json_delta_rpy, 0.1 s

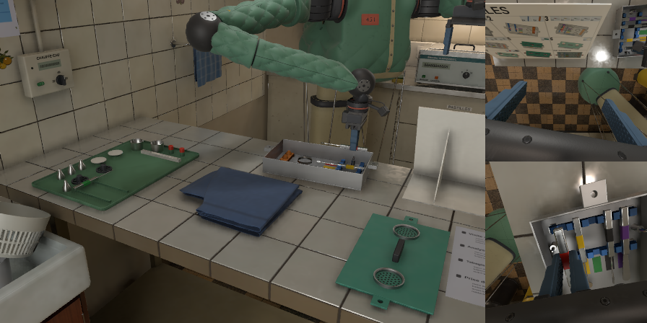R 512 -238 83, 0 0 -100, 80 -59 0, 11. L 657 4 397, 0 0 -100, -81 -59 0, 110. Base. Camera 1707 -850 589, -90 18 -40, 20 98 0

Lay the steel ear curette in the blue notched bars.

{"right": {"position": {"x": -0.1, "y": -0.2, "z": -2.8}, "grip": 0.00}}
